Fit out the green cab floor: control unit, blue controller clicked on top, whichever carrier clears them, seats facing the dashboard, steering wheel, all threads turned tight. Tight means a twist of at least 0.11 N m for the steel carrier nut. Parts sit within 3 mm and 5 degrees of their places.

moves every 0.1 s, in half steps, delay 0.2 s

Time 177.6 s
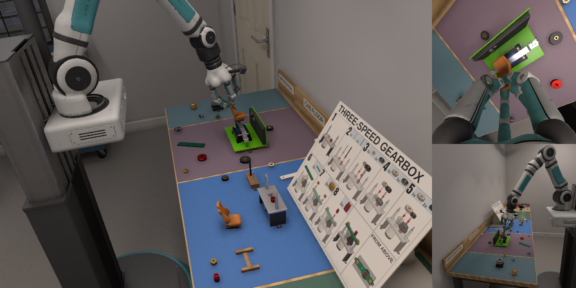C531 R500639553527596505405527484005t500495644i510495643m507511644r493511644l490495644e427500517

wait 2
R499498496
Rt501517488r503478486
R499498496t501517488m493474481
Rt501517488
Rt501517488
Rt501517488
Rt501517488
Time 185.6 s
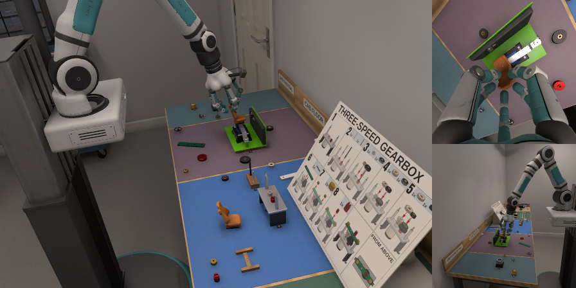C531 R500643553527596505405527483037t500476647i527492647m515522646r484523646l475492647e429501519

R493472492503506501500r501497500
R488454481507514502500i497501500r501498500
R485464439514536503500i497501500
R483486397520560507500
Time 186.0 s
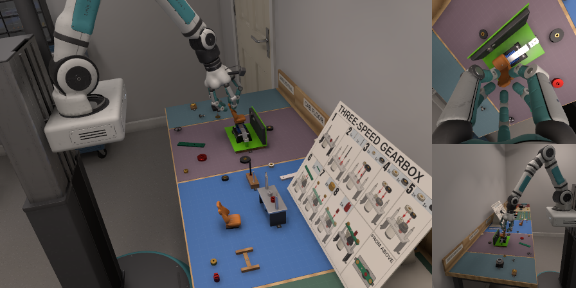C531 R499638551526596505404527489035t500476647i526492647m515521646r485521646l476492647e425499516

R488500382524574506500
R488504387524578501500
R487504396521578498500
R487504400518580497500
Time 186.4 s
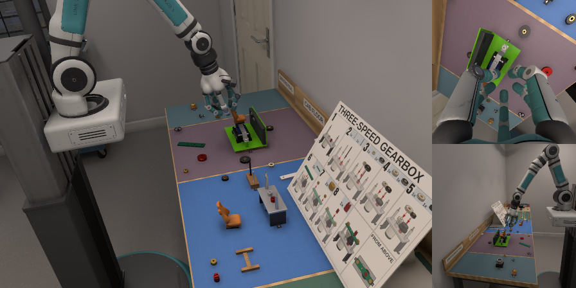C531 R495637526528596509414520548034t500475647i524492647m515521646r485520646l476492647e420495505

R489506406515580501500
R490506407514580508500
R492506409514580509500
R490506409516580507500
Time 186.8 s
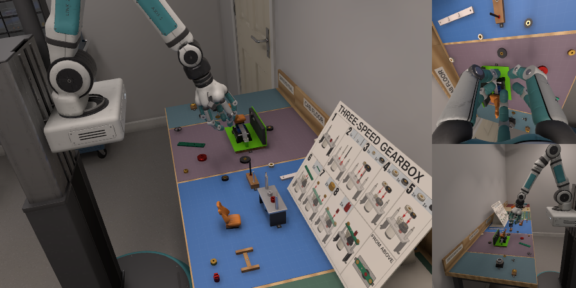C531 R493638509529596504450512586034t500475647i524492647m515521646r485520646l476492647e418494500

R489506412515580505500
R489506412513580501500
R491506411514580499500
R491508411514580499500
